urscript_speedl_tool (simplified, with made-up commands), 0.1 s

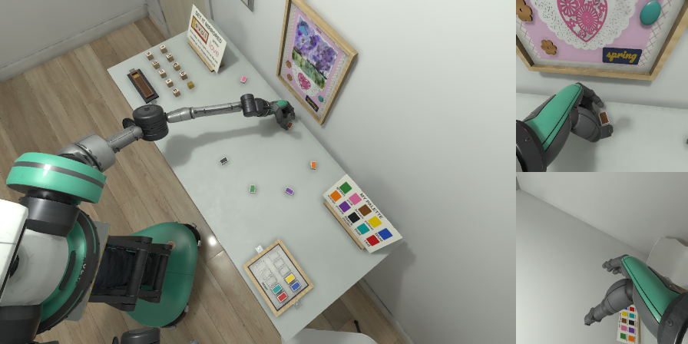R -40 446 -141, 75 -17 64, 66 13 -74, 96, tips 15 -12 123, 21 106 124, 4 106 125, -13 107 122, -28 104 102. L 154 966 576, 51 80 -30, -51 0 -86, 25, tips 15 -19 125, 15 -75 126, 6 -44 74, -10 -40 66, -21 -39 60. Base. Camera 1004, 3 94 35, 100 -3 0

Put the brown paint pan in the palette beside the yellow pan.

right: speedl(in_tool([0.000, 0.000, 0.000, 0.00, 0.00, 0.00]), a=5)
right: rq_move(0)
right: set_thumb([0.000, 0.000, 0.000])
right: set_index([0.000, 0.000, 0.000])
right: set_middle([0.000, 0.000, 0.000])
right: set_ring([0.000, 0.000, 0.000])
right: set_little([0.000, 0.000, 0.000])
left: speedl(in_tool([-0.008, -0.007, 0.009, 0.00, 0.00, 0.00]), a=5)
left: rq_move(187)
left: set_thumb([0.000, 0.000, 0.000])
left: set_index([0.000, 0.000, 0.000])
left: set_middle([0.000, 0.000, 0.000])
left: set_ring([0.000, 0.000, 0.000])
left: set_little([0.000, 0.000, 0.000])
set_base([0.000, 0.000, 0.00])
